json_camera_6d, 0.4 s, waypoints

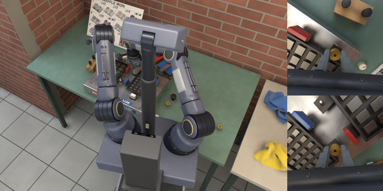R -56 -154 1583, 1 61 79, -39 -72 57, 26. L -240 -237 1649, 1 61 80, 0 -80 61, 25. Base. Camera 2096, -1 -61 -79
{"right": {"position": [-0.056, -0.154, 1.583], "rotation": [-0.923, 0.313, -0.226, -0.386, -0.725, 0.571], "gripper": 0.026}, "left": {"position": [-0.240, -0.237, 1.649], "rotation": [-1.000, 0.002, 0.008, 0.003, -0.796, 0.606], "gripper": 0.025}, "base": [0.000, 0.000, 0.000]}

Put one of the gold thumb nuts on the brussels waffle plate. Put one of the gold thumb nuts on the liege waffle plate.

{"right": {"position": [-0.056, -0.154, 1.583], "rotation": [-0.873, -0.378, 0.308, 0.487, -0.697, 0.526], "gripper": 0.000}, "left": {"position": [-0.240, -0.235, 1.651], "rotation": [-0.610, -0.623, 0.490, 0.792, -0.488, 0.366], "gripper": 0.000}, "base": [0.000, 0.000, 0.000]}
